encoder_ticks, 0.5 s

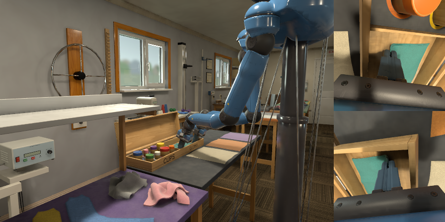R joints 21 -13 106 0 -71 -90, 416 -345 27, 35 -13 -93, -86 33 -38, 2. L joints -46 20 67 -10 -67 -62, 489 -156 26, 35 -13 -93, 87 -33 37, 2. Torso joints 751. Base. Camera 236 1239 441, 23 -97 -12, -97 -23 -1
2289,1904,3253,2050,1239,1021,2,1525,2279,2806,1935,1284,1338,2,751,0,0,2048

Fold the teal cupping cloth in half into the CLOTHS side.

2289,1904,3254,2051,1238,1021,15,1524,2279,2807,1934,1283,1338,13,751,0,0,2048
